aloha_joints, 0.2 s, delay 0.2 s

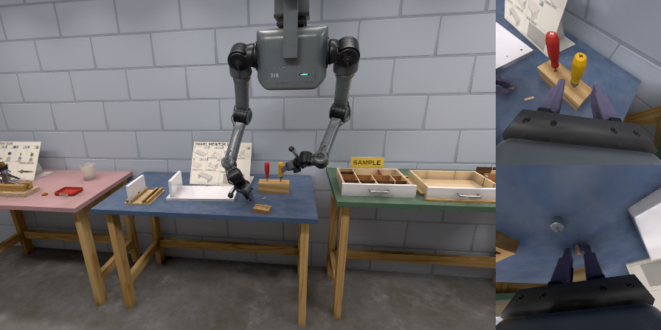R joints -31 5 10 65 -44 -61 -127, -33 -239 21, -48 26 -84, -47 -88 -1, 24. L joints -36 2 -21 77 -76 -52 120, -139 -28 173, -67 -52 -53, -61 79 1, 50. Torso joints 758. Base. Camera 1477 96 748, -92 -21 -32, -21 98 -4
[-0.626, 0.039, -0.360, 1.350, -1.328, -0.908, 2.086, 0.53, -0.535, 0.079, 0.182, 1.142, -0.760, -1.069, -2.224, 0.26, 0.758, 0.000, 0.000, 0.000]

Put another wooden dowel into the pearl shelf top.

[-0.625, 0.039, -0.360, 1.350, -1.329, -0.907, 2.086, 0.53, -0.531, 0.083, 0.172, 1.130, -0.747, -1.055, -2.230, 0.26, 0.758, 0.000, 0.000, 0.000]
